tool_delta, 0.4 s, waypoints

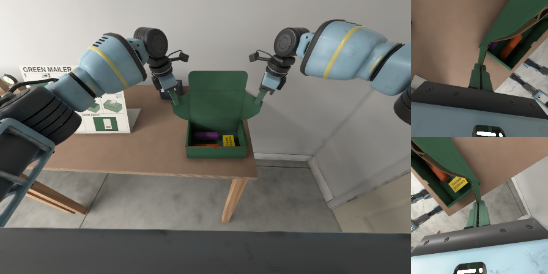R 202 346 492, -18 98 8, 38 0 92, 2. L -114 346 492, 18 98 8, 38 0 -92, 2. Base. Camera 545, 0 75 66, 100 0 0

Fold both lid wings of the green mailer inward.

R502481500494500534498 L503518501506500466499 B500500500
